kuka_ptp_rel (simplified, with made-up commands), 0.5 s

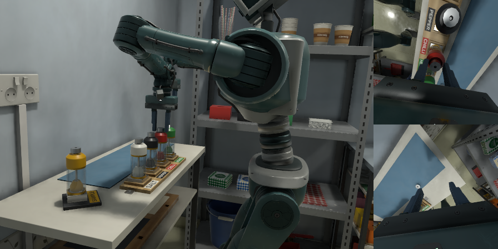R joints 98 64 -95 93 -86 92 -121, 474 -366 207, 0 0 -100, -49 -87 0, 65. L joints 103 6 -108 99 -79 72 3, 380 -41 154, 0 0 -100, 100 6 0, 36. Torso joints 461. Base. Camera -21 978 369, 28 -94 -18, -96 -29 5

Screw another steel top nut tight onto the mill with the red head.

L: PTP_REL {A1 2.57, A2 -0.79, A3 -2.62, A4 0.01, A5 2.60, A6 -2.85, A7 59.15}
